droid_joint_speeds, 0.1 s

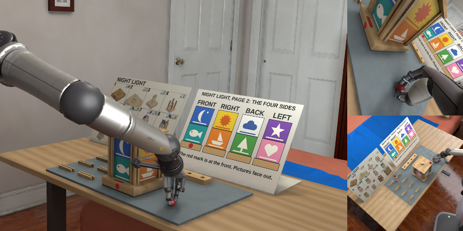R joints 121 116 34 86 -78 -30 -38, 319 -523 25, 0 0 -100, 100 -1 0, 14, tips 13 24 104, 20 50 106, 6 52 105, -8 35 49. Torso joints 824. Base. Camera -929 -908 526, 94 29 -20, 30 -95 4

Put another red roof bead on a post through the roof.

[-0.49, 0.08, 0.75, 0.37, -0.26, -0.28, 0.40, 1.00, 0.000, 0.000, 0.000, 0.000, 0.000, 0.000, 0.000, 0.000, 0.000, 0.000, 0.000, 0.000, 0.000, 0.000, 0.000, 0.00]
